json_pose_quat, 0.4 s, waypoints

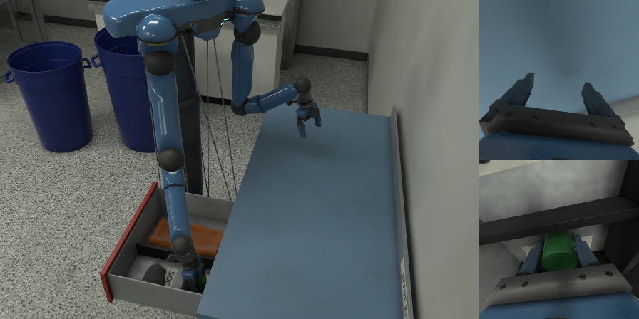R 528 -405 23, 21 15 -97, -58 82 0, 55. L 359 374 315, 24 14 -96, -2 99 14, 94. Base. Camera 1361 -981 1458, -57 53 -63, 66 75 2
{"right": {"position": [0.528, -0.405, 0.023], "rotation": [0.126, -0.299, 0.945, 0.040], "gripper": 0.055}, "left": {"position": [0.359, 0.374, 0.315], "rotation": [0.122, -0.001, 0.990, 0.070], "gripper": 0.094}, "base": [0.000, 0.000, 0.000]}

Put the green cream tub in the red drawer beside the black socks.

{"right": {"rotation": [0.125, -0.299, 0.945, 0.040], "gripper": 0.079}}
